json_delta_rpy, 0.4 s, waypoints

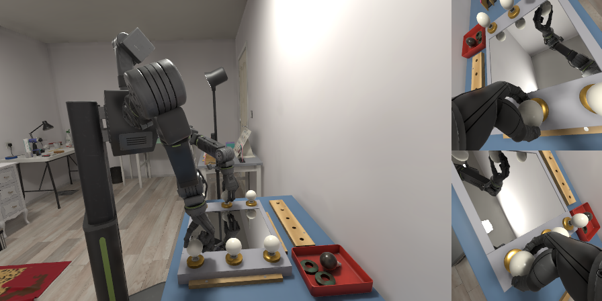R 145 -402 91, -49 -1 -87, 87 -11 -48, 43, tips 14 12 105, 20 67 105, 5 68 105, -8 36 47, -18 35 43. L 416 -127 89, 6 48 -87, -2 88 48, 43, tips 11 -12 104, 20 -67 105, 5 -68 105, -9 -36 47, -18 -35 43. Base. Camera -45 -953 506, 48 85 -20, 87 -50 -4

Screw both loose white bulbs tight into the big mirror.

{"right": {"position": {"x": -1.7, "y": -1.8, "z": 0.0}, "rotation": {"roll": -0.3, "pitch": -0.4, "yaw": -52.0}, "grip": 0.36, "thumb": {"thumb_x": 1.1, "thumb_y": 17.0, "thumb_z": -3.0}, "index": {"index_x": -0.5, "index_y": -8.8, "index_z": -1.0}, "middle": {"middle_x": -0.2, "middle_y": -9.0, "middle_z": -1.3}, "ring": {"ring_x": -0.2, "ring_y": -0.6, "ring_z": -0.4}, "little": {"little_x": 0.3, "little_y": 0.0, "little_z": 0.1}}, "left": {"position": {"x": -1.4, "y": 1.3, "z": -0.1}, "rotation": {"roll": -0.3, "pitch": -0.1, "yaw": -58.3}, "grip": 0.35, "thumb": {"thumb_x": 2.5, "thumb_y": -18.4, "thumb_z": -3.7}, "index": {"index_x": -0.9, "index_y": 8.8, "index_z": -1.8}, "middle": {"middle_x": 0.0, "middle_y": 8.8, "middle_z": -1.9}, "ring": {"ring_x": -0.2, "ring_y": -0.2, "ring_z": -0.3}, "little": {"little_x": 0.3, "little_y": 0.0, "little_z": 0.0}}, "base": {"forward": -0.1, "left": 0.0, "turn_left": 0.0}}
